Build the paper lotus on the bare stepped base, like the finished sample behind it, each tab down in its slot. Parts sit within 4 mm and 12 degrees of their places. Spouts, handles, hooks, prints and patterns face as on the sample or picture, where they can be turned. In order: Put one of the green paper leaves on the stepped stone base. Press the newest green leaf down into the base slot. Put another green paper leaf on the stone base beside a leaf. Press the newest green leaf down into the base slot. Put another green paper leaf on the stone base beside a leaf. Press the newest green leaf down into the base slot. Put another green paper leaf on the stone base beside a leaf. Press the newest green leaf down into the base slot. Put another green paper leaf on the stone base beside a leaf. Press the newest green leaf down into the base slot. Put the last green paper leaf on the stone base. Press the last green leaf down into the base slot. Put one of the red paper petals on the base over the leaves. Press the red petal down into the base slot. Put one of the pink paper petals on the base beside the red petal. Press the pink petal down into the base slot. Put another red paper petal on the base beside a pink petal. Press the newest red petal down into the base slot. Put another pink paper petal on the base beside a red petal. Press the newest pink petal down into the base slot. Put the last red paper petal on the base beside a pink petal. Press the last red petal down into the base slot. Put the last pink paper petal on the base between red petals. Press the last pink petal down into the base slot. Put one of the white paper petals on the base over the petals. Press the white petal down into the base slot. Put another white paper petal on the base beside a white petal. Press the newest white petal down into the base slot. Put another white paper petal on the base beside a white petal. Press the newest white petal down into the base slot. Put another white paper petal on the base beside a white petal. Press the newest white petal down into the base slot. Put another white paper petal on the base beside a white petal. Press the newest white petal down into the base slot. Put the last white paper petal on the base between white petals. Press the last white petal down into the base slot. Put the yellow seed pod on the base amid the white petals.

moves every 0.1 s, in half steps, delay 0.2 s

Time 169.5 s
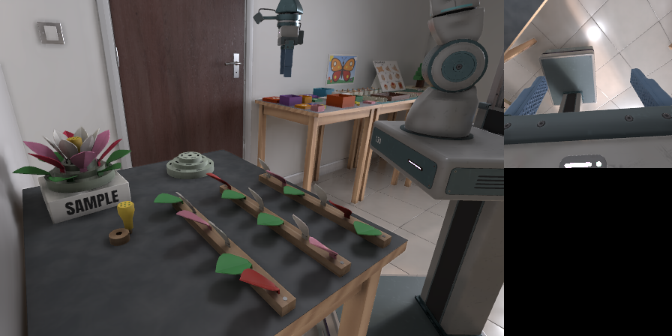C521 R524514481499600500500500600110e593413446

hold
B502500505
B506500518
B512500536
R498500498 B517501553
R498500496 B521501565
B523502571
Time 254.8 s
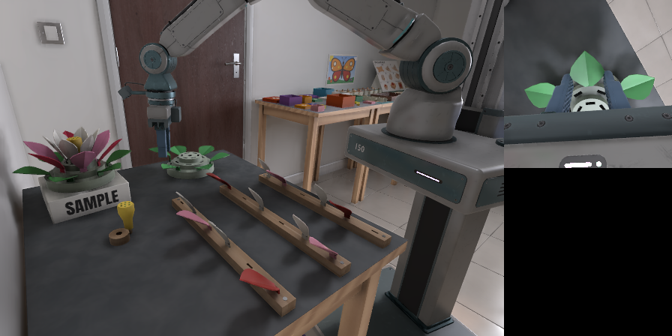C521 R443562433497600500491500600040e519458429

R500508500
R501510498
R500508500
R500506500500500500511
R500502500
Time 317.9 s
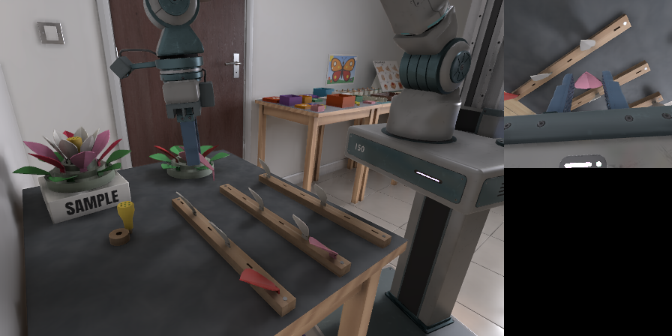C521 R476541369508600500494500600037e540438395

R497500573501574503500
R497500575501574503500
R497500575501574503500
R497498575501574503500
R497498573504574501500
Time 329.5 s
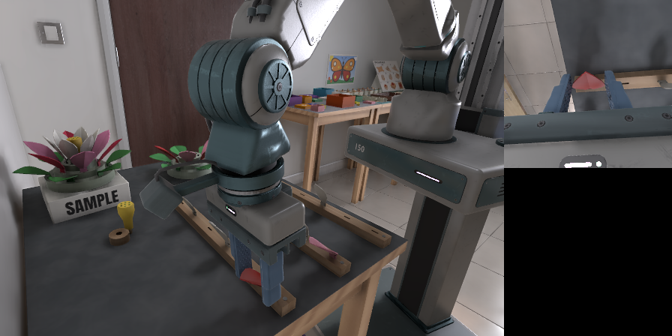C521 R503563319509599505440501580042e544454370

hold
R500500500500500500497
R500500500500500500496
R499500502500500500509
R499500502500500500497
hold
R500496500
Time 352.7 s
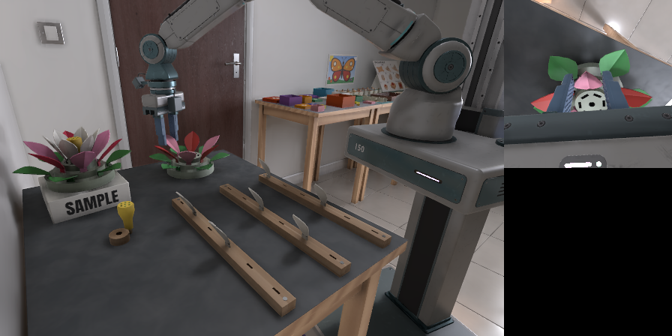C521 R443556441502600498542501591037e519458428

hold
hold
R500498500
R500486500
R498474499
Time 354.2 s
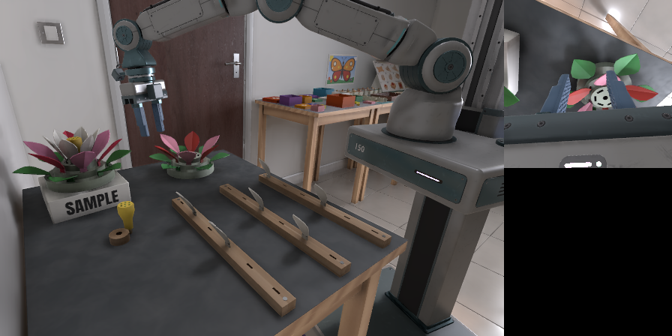C521 R435549436511599495542500591047e513471429

hold
hold
R496506501
R496510501
R498514499
R505512498
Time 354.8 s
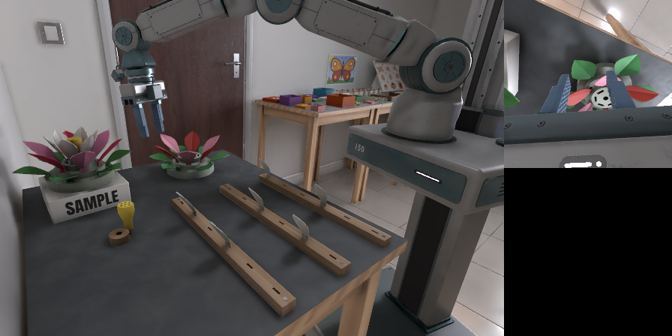C521 R435549437511599495542500591047e513472430

R508510496
R508508496
R505506498
hold
hold
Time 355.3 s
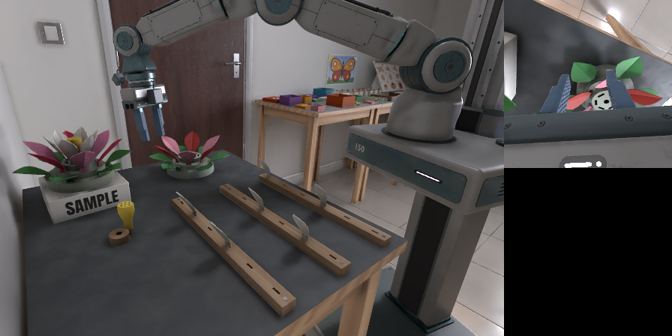C521 R435552436511599495542500591047e513472429

hold
R503494499
R503484499
R508474496500498500500
R519470494499492502500
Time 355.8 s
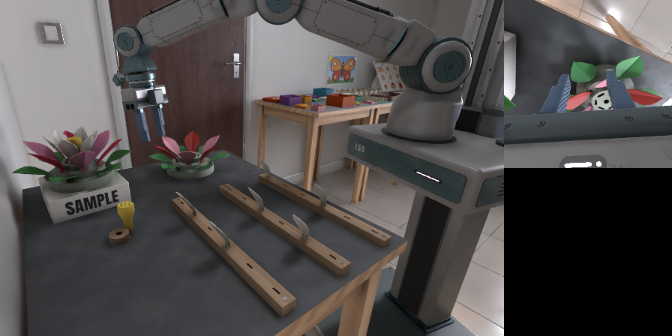C521 R435552436511599495542500591047e513471429

R541478485499482502500
R567490477500472500489
R591498471502460501500
R608498466501452503500
R616496461499450502500
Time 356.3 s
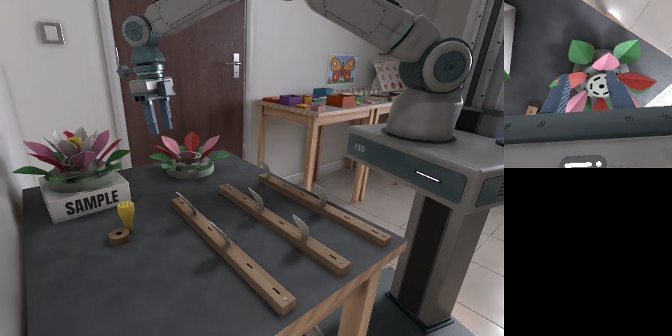C521 R444547433511599496531500595047e519458426

R618498459499450502500
R618500459499450502500
R620500460499448502500
R618500459500448500500
R616500461500450500500
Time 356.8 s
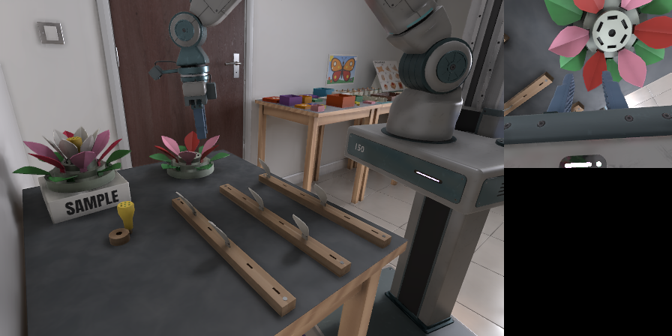C521 R473547424508600501487500599036e537434422

R606506463498456499500
R592512469498462499500
R566526477498472499500
R541534485500482500500
R521534495500490500500
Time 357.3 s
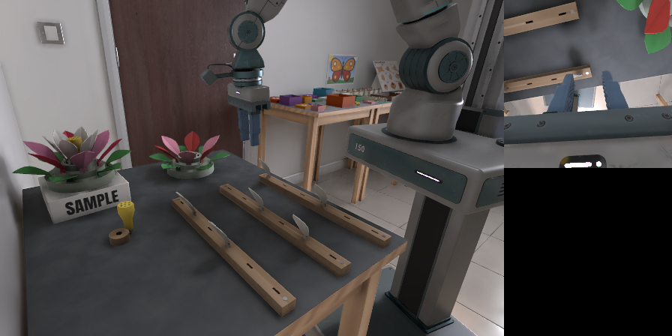C521 R501548414505600503447500585036e553422420

R507528498
R500518500
hold
R500502500
hold
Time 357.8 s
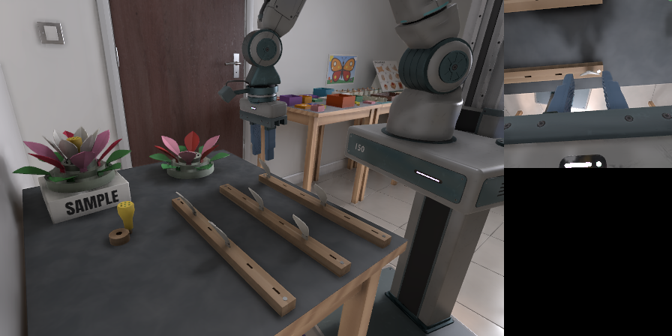C521 R507555412505600504440500580036e551424419

hold
hold
R499506502
R501514504497502501500
R501520504
R501524503
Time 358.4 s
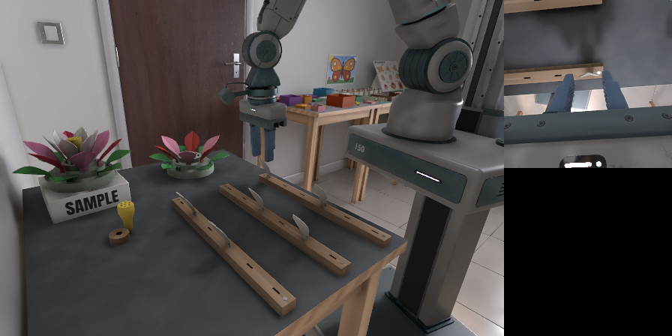C521 R507556412505600504440500580036e551424419

R500522500
R500520500
R500512500
R500508500
R500504500499500502500
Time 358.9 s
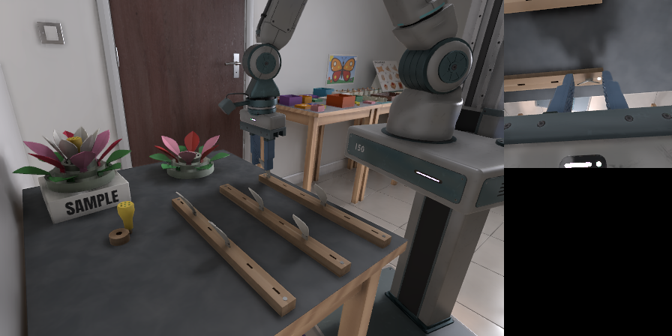C521 R507562413504600503441500580036e547427419

hold
hold
R500498500500500500497
R500500500500500500496
R500500500
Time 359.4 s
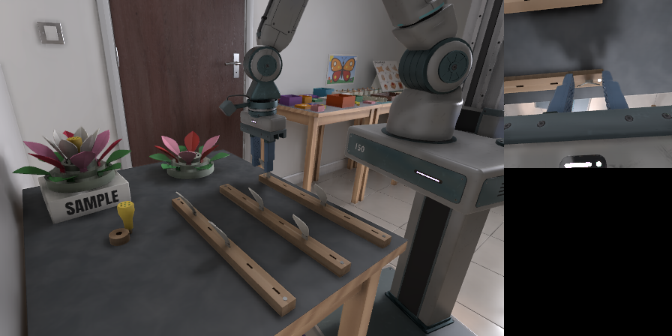C521 R507563413503600502441500580036e546427419

R500500500500500500497
hold
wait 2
R500500500500500500497
R500500500500500500496
hold
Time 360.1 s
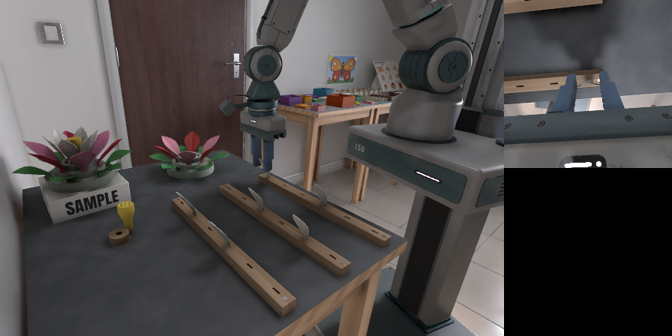C521 R507563413503600502441500580029e546427419

hold
R500496500
R500490500
R497472501
R495454502500498500500
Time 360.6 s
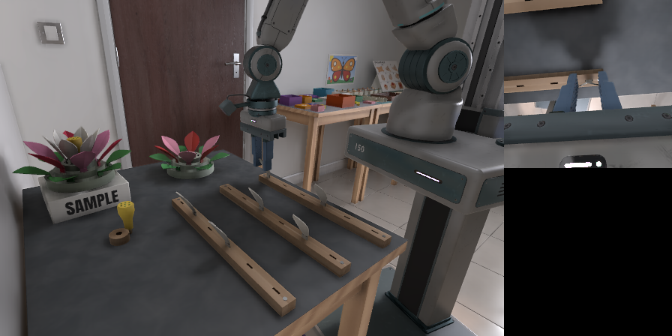C521 R507562413503600502441500580026e546427419

R482434504500496500500
R466424507500492500500
R443424512499484502500
R426432518499478502500
R409452523497474501500
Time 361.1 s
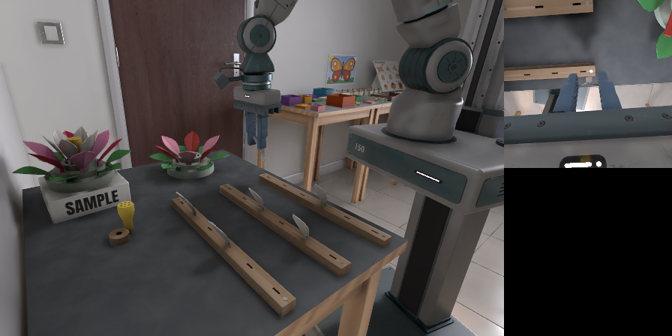C521 R502547414503600502437500578026e554422421

R398472525497472501500
R393488526497472501500
R394498524497472501500
R398510523497472503500
R405520523499474504500
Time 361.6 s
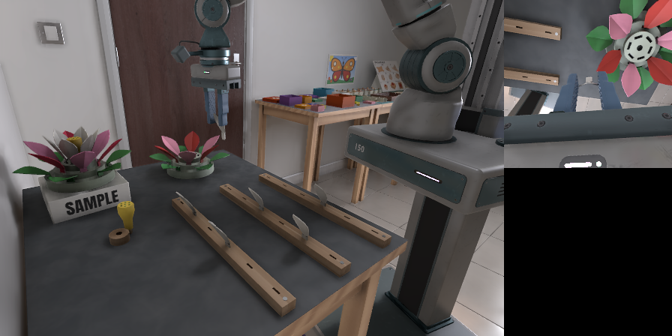C521 R477538420502600501420501560026e547426427

R421532519499478504500
R438542512499482502500
R461544509499490502500
R477540505499494502500
R491530501
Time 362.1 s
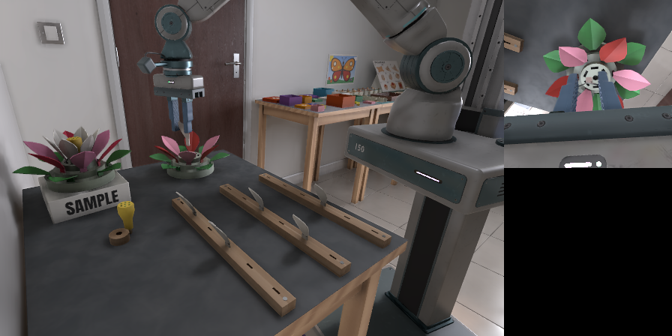C521 R456545424500600500410500543026e532440432

R497520501
R502512501
hold
hold
hold
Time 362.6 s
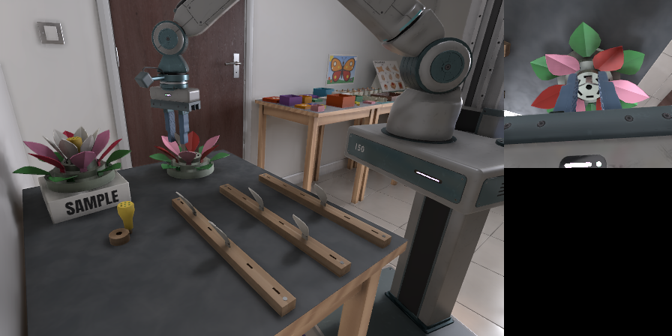C521 R454551425499600499409500542026e528445432

R500504500501502498500
R500506500
R501510498
R502508501
R502508501
R500506500
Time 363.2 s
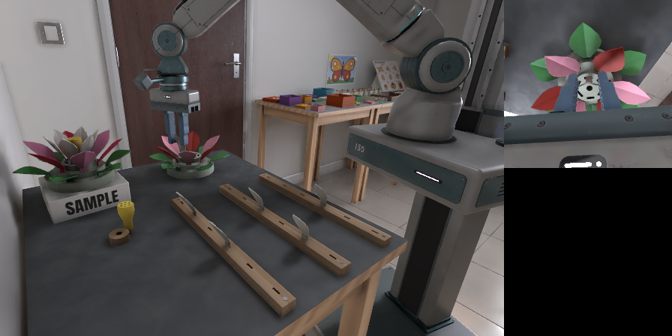C521 R454552425500600500409500542026e527446432

R500504500
R500502500500500500507
hold
R500502500
hold
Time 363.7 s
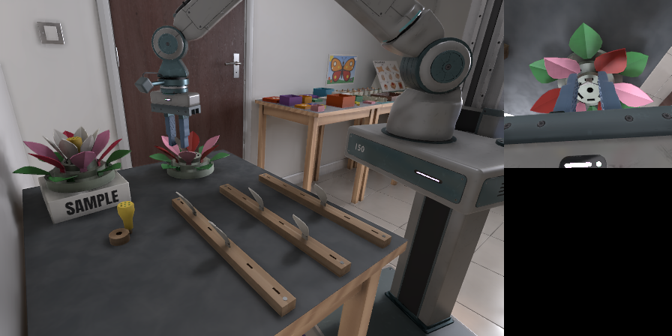C521 R454553425500600500409500542027e527446432

R500498500
R500486500
R500470500
R504460495
R510458489
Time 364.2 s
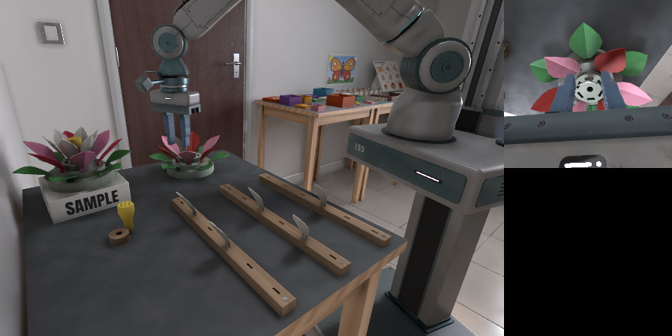C521 R454552425500600500409500542033e527446432

R517472481
R518486479
R515500482500498500500
R508502488
hold
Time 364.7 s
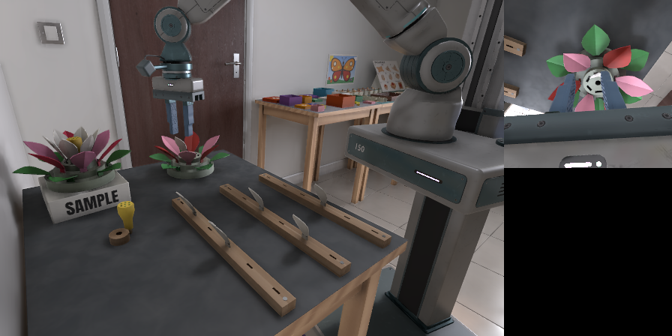C521 R458545421500600500409500542033e531440430

hold
hold
R501504498
R501510498501502498500
R501514498
R499514502
